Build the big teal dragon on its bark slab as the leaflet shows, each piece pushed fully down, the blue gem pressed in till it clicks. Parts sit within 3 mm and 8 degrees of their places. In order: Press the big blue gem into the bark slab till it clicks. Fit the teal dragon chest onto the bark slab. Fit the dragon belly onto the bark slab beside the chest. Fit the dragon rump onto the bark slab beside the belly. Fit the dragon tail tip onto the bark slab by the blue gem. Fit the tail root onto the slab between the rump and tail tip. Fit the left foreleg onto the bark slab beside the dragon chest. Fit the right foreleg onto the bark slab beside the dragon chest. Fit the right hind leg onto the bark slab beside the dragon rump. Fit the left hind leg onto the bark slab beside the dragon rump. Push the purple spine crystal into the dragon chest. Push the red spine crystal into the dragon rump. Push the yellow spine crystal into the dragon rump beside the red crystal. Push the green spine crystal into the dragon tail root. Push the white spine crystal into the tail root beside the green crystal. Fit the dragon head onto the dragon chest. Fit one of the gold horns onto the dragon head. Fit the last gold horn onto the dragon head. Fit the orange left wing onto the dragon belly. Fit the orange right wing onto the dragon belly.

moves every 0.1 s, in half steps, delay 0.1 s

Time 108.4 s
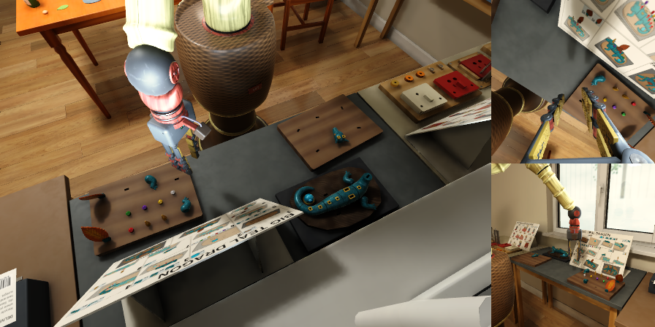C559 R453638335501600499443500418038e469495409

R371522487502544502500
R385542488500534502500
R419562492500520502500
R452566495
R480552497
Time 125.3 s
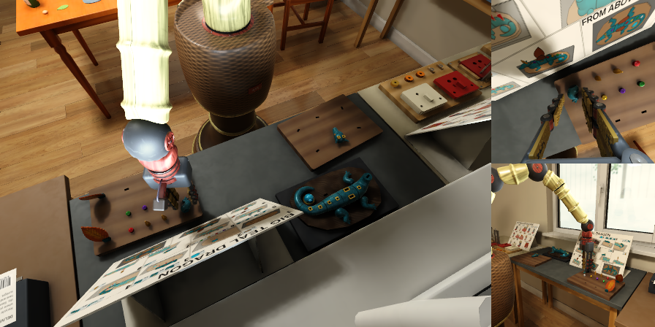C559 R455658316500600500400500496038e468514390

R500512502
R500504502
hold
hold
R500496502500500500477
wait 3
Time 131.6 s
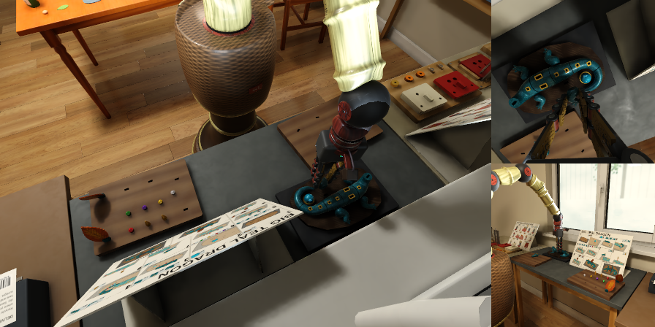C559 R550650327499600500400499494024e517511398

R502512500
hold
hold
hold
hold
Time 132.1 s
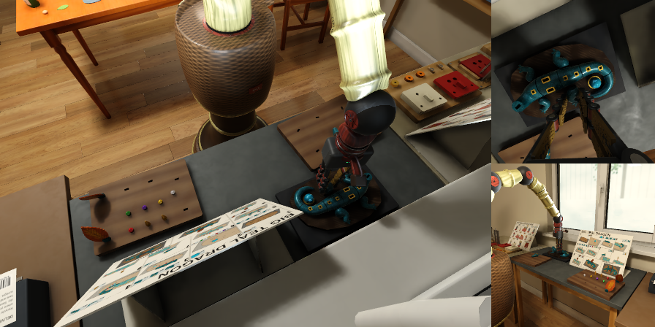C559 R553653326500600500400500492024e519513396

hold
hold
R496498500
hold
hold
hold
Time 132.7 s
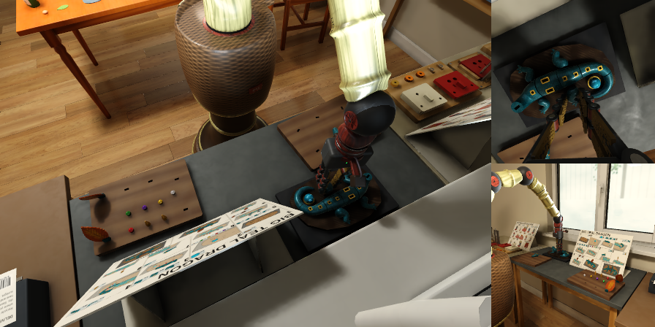C559 R553653325500600500400500492024e519514396

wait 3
R500496500
R502498496500498498500
R502500496
R500506498500500498500
R498508500
R498508502
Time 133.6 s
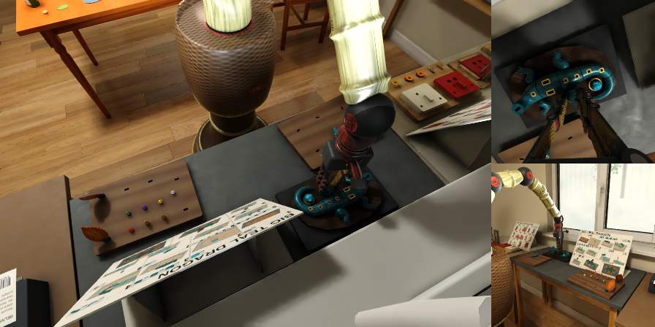C559 R553655324501600500400501491024e519515395

R498506502
R498506502
R498508502
R498510500
R498508500
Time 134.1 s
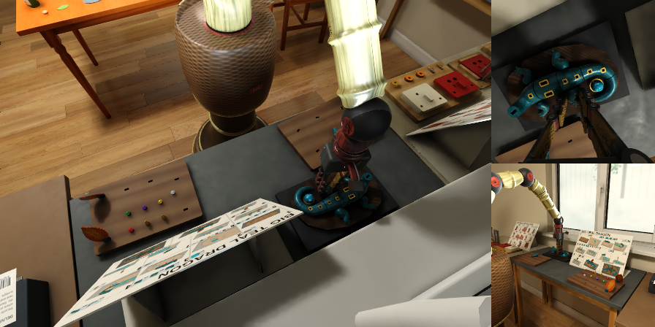C559 R553657325501600500400501491024e519516394

R498506500
R498510500
R498514500
R498498500
hold
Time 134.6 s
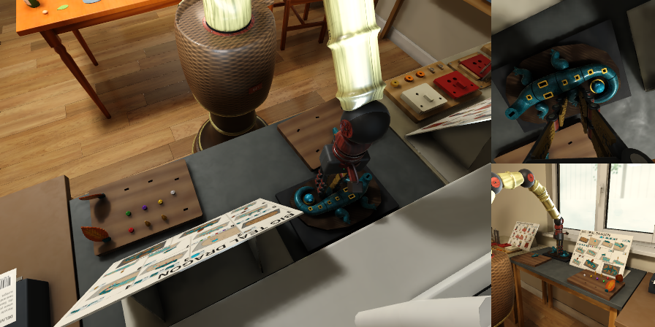C559 R553658324502600500400502491024e519517394

hold
hold
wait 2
R498496502500500500500
hold
hold
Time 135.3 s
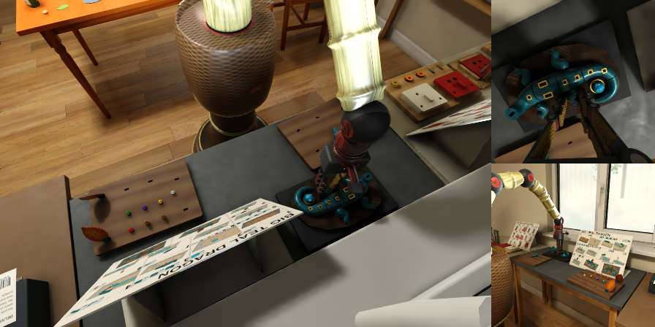C559 R553658324502600500400502491024e519517394

hold
R498496502500500500510
R498498500500500500509
hold
hold
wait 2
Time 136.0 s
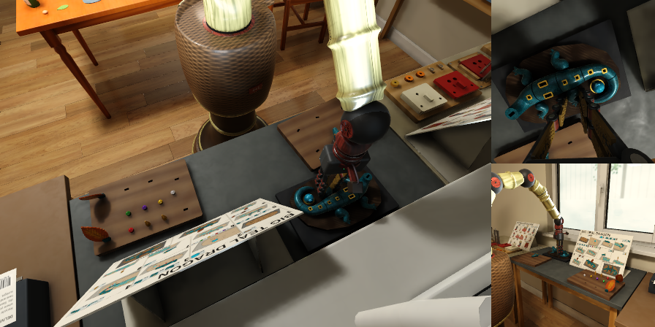C559 R553658324502600500400502491025e519517394

R498498502
hold
R498496502
R498482502
R496460502
R482424507
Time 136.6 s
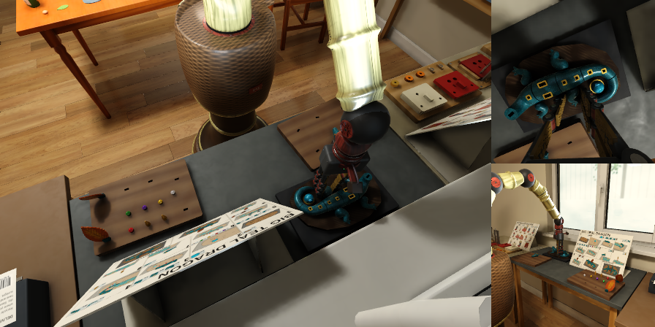C559 R553657324501600500400501491033e519516394

R461402516498500500490
R428410530498506500500
R396438542500512500500
R376470545502518500500
R370486539502522502500
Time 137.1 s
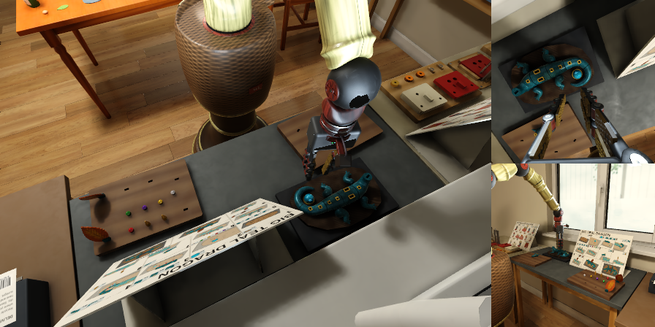C559 R540639330502600499400502495033e509501405

R365500530504526502500
R363500514502532502500
R362502500502538502500
R361502492500542504500
R363500480500544504500
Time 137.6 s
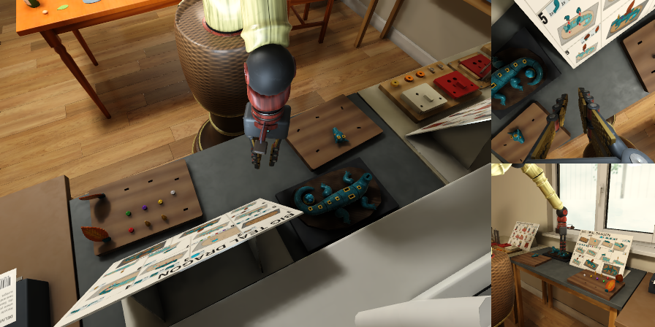C559 R503638335502600500403502524023e490495409

R364500474500544504500
R366500467500544502500
R368502465500544502500
R368502461500540504500
R370502459500536504500
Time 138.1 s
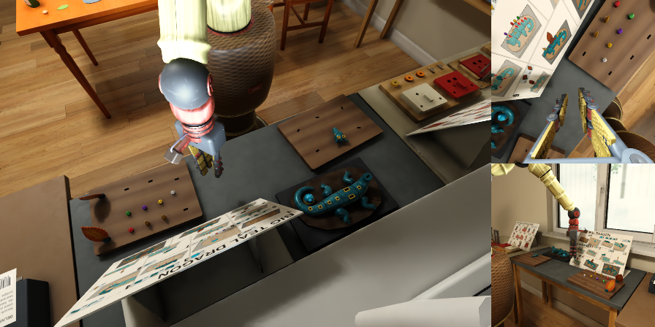C559 R472639328502600500417502555023e477497405

R369502457500530504500
R369504457500526502500
R374520459500520502500
R384540462498516502500
R412562473
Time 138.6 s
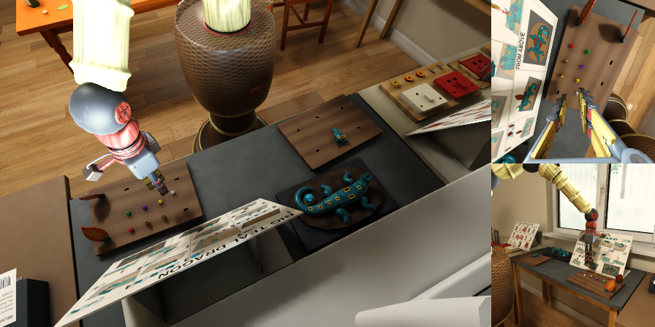C559 R439641318501600501433500574023e461506396

R445568483
R476558493
R492538498
R498518500
R500506502
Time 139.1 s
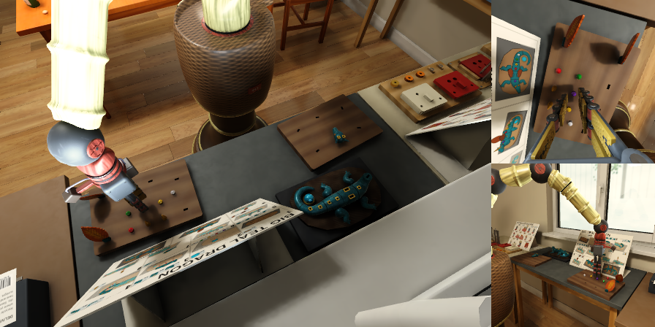C559 R426655313501600500436500577023e453518389

hold
hold
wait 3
R502496504
hold
hold
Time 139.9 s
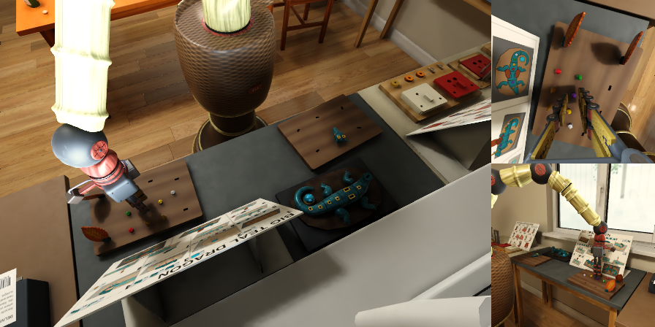C559 R426657313500600500436500577023e453519389

hold
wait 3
R500504502
R500514504500502500500
R500518504
R500514502
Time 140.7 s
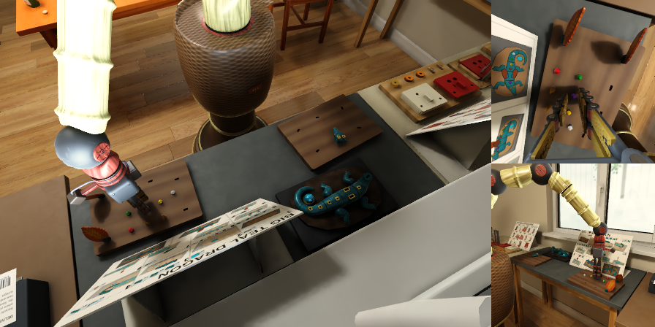C559 R426659313500600500436500577023e453520388

R500506502
hold
hold
R500496502500500500477
hold
R500498502
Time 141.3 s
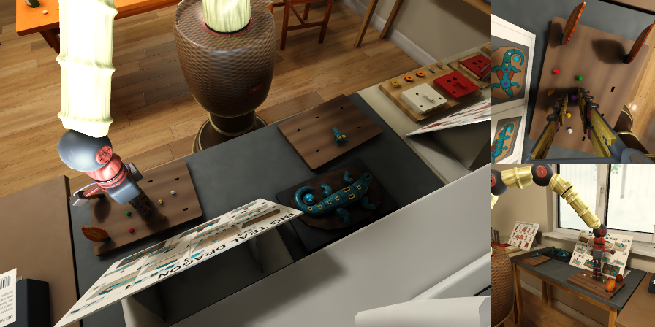C559 R426661313500600500436500577023e452521387

hold
hold
hold
hold
hold
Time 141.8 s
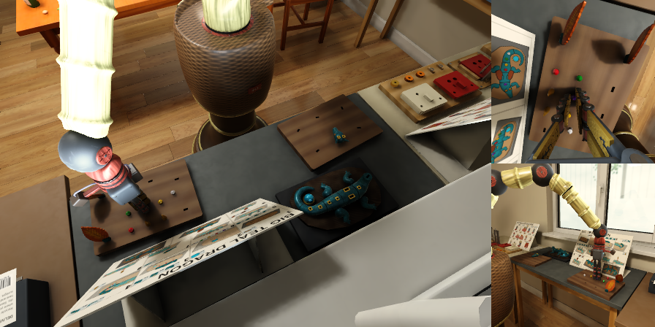C559 R426661313500600500436500577010e452521387

hold
hold
hold
R502490502
R502484502
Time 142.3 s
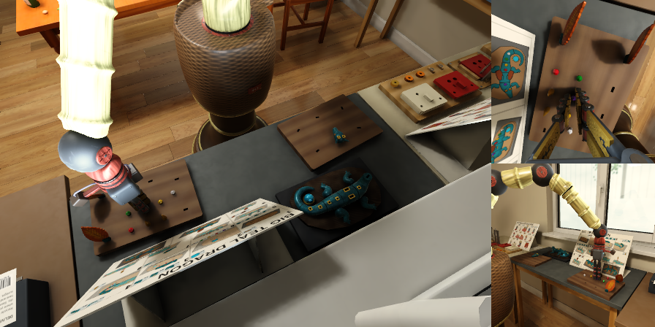C559 R426661313500600500436500577009e452521387

R500478502
R500476504
R500482504
hold
hold
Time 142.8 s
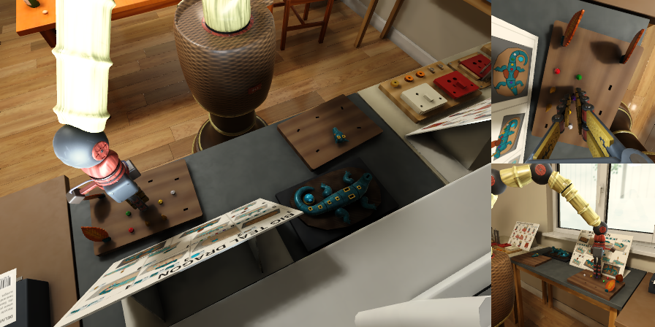C559 R426657313500600500436500577009e453519389

hold
hold
R510480503
R527464509
R563454515
